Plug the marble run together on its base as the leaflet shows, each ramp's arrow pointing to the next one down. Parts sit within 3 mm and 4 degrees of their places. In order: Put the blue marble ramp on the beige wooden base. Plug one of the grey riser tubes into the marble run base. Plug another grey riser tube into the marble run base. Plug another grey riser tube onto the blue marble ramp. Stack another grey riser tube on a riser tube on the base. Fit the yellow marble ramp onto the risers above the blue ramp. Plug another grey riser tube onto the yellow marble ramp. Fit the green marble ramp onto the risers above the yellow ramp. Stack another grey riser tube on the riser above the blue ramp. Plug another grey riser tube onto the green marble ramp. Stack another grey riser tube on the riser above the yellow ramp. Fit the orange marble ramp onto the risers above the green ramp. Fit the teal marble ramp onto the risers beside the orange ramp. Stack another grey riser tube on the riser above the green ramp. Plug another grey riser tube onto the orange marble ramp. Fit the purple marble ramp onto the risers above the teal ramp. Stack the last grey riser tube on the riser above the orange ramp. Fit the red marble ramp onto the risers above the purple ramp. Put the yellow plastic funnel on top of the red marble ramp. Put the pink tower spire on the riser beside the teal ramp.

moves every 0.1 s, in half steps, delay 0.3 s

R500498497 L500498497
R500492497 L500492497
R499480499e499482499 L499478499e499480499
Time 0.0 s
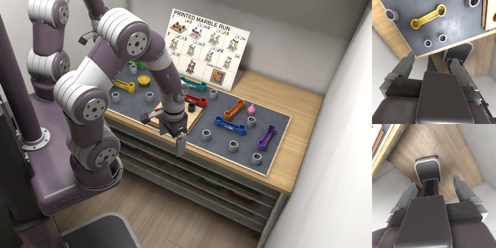C546 R502713437500600500553500415094e474597410 L425725558500600500553500415094e416609521

R497466497e501466501 L497464497e500466500
R499462496e503460503 L499460496e500460503
R499470496e503468503 L500468497e501468504
R500482497e501482501 L500482497
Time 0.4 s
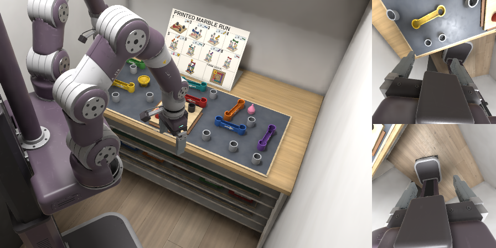C546 R502710437500600500553500415094e473596410 L425721558500600500553500415094e416607520

hold
hold
R499498499
hold
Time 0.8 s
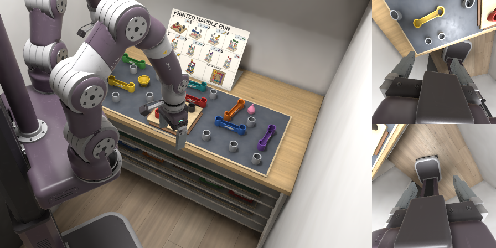C546 R502705436500600500553500415094e474589411 L425716558500600500553500415094e416601521

R500500497 L500498497
R510506482 L519496488501502499500
R522514462 L543494472503504494500
R535524444 L569490459506506492500
R544530430 L583488448506508492500
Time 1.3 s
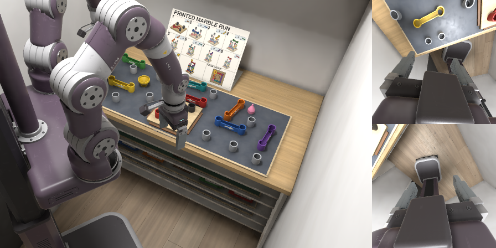C546 R502705437500600500553500415094e474589411 L426716558500600500553500415094e416601521

R548534423500500500500 L590488444504508490500
R548534423 L591488445504508487500
R544532427 L590488446504510487500
R541528433 L590490446504510487500
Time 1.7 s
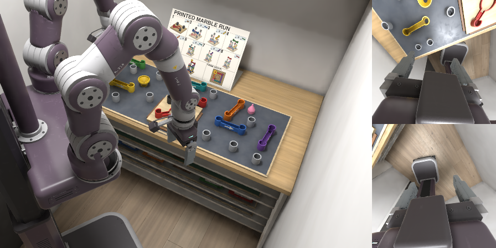C546 R509710426500600501553501415094e480591408 L439715550504600504549501413094e422598515

R532522447 L589490445504508487500
R520514464 L589488445503508489500
R510506479 L591486445502508487500
L593488446503510486500
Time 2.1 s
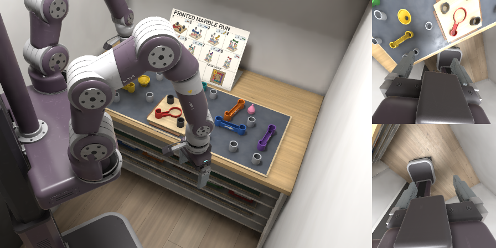C546 R520718409499600501553501415094e491597402 L462713537514599508543501410094e431596506

L590488446504510487500
L591488445502508487500
L593486446502508487500
L591486445503510486500
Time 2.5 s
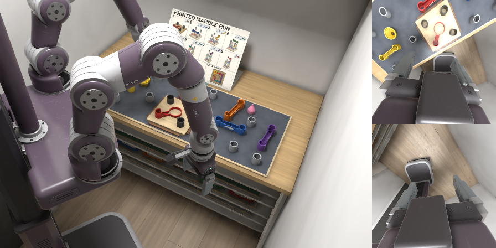C546 R523719405500600501553501415094e494598399 L480711527521597510538501407094e438596499

L593486444503510486500
L591486445502508487500
L589486448503508489500
L583488450503508489500
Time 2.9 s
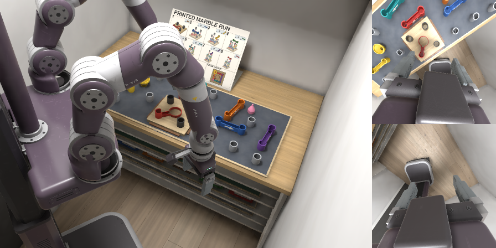C546 R523719405500600500553500415094e494598399 L503709514531594511531501405094e446597492

L563490459502508490500
L543492472500506492500
L521496485
L506498494
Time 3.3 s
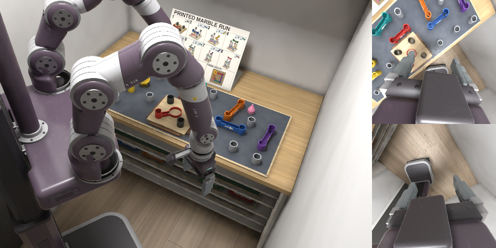C546 R523719405500600500553500415094e494598399 L520707504538592511526501403094e454601485

hold
hold
hold
hold
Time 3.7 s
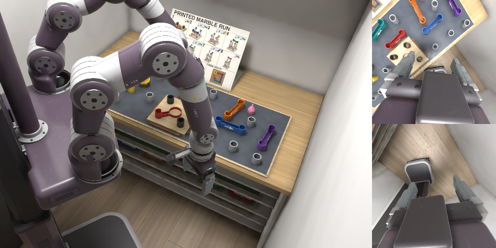C546 R523719405500600500553500415094e494598399 L526706500541591510524500403094e456602483

hold
R494498500 L494496500
hold
hold
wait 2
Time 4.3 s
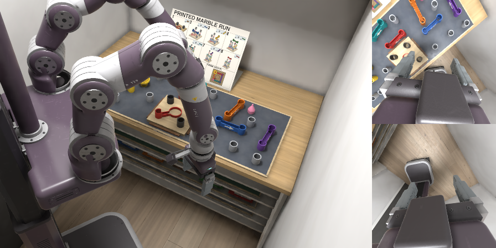C546 R522719405500600500553500415094e494598399 L526706500541591510524500403094e456602483

B504499506
B513497517
B524495530
B535493544
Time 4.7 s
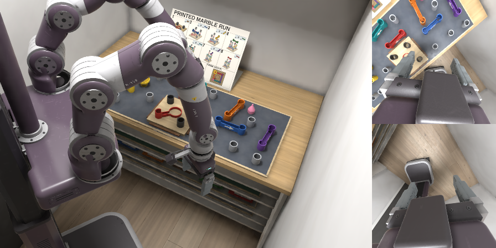C546 R522719405500600500553500415094e494598399 L526706500541591510524500403094e456602483

B544492555
B550491562
B554491568
R497496502 B556491572
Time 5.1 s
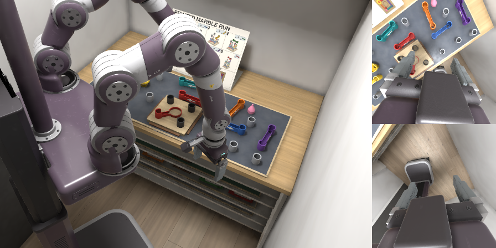C546 R535719421500600501562500421094e505598410 L527705516540590515534500406094e460602491

B557490572
B554491568
B549492562
B542492554
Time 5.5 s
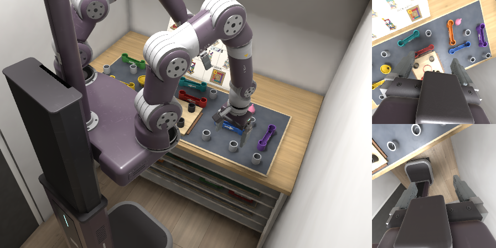C546 R555719458500600500577500436094e527598439 L528706549536591523553500415094e467602508

B534493544
B525495532
B513497517
hold
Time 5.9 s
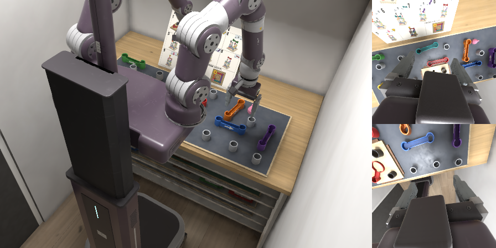C546 R566719491500600500587500451094e542598469 L523706576531591529568500427094e470602526

hold
hold
hold
hold
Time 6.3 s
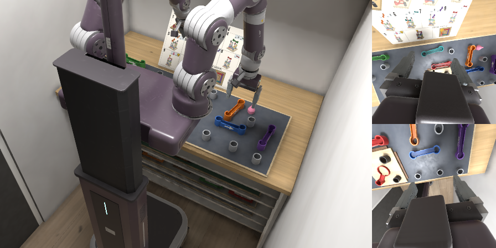C546 R567719499500600500589500455094e546598479 L520706582530591530571500430094e470601531

hold
hold
hold
hold
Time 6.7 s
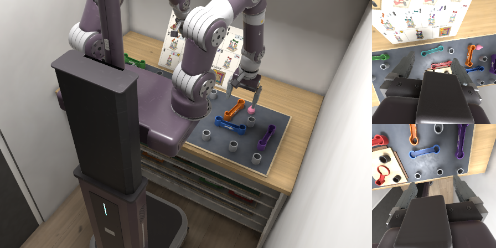C546 R568719499500600500589500455094e546598479 L520706582530591530571500430094e470602531

hold
E495507
E478528
E458553
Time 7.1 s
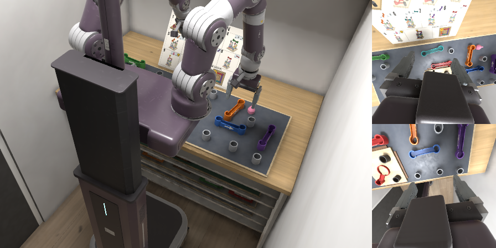C546 R567719499500600500589500455094e546598479 L520705582530591530571500430094e470602531

E447567
E453559
hold
hold
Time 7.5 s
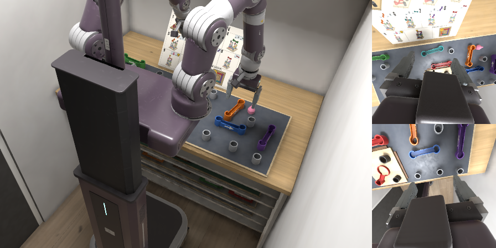C546 R567719499500600500589500455094e546598479 L520706582530591530571500430094e470602531

hold
hold
hold
hold
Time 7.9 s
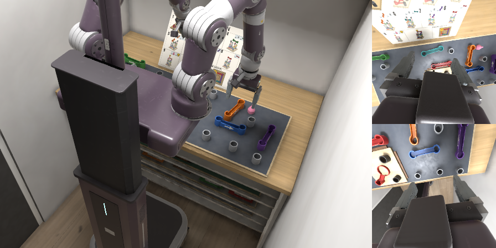C546 R567719499500600500589500455094e546598479 L520706582530591530571500430094e470602531

hold
R496516506500518500460 L480522505497500504462
R496538515500540500460 L464548513493500508500
R495552522500554500460 L451568522489500510500
R495558525499562498476 L441580525487502511500
R495562525499566498500 L437584522487502513500
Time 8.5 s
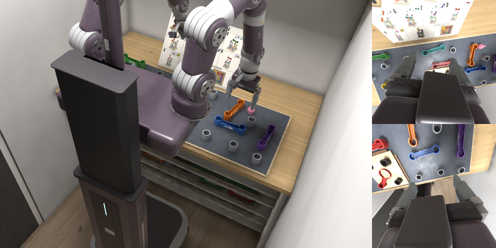C546 R567721500500600500587500450094e547599481 L519708583529591529571500430086e470603533

R495562525502568499500 L437584522487500513500
R495564525502568499500 L437584522488500512500
R495564525501568497500 L437584522489500514500
R495564527501568497500 L435584523487500515500
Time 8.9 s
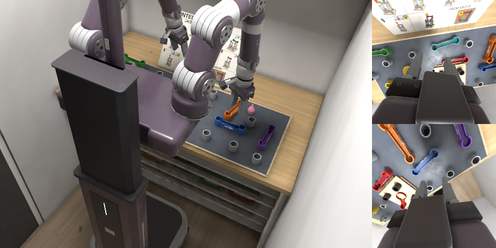C546 R567736506500600499550499413040e552610490 L505727589519596518570500429056e470614543

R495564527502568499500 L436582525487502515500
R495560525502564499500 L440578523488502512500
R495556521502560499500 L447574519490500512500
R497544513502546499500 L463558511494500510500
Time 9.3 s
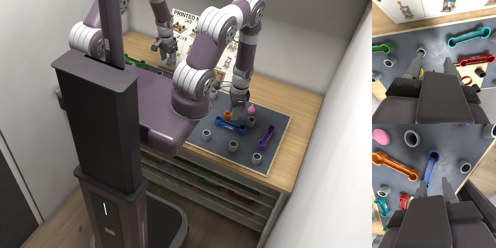C546 R566751512500600499500499400040e555624499 L492747594509599508570499429056e468629554

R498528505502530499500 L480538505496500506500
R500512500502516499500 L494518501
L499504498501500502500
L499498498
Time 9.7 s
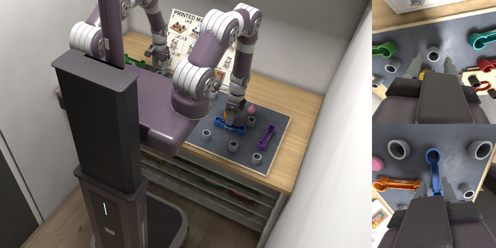C546 R565762516499600499461499408040e556636504 L482762598501600500569499428056e465645562

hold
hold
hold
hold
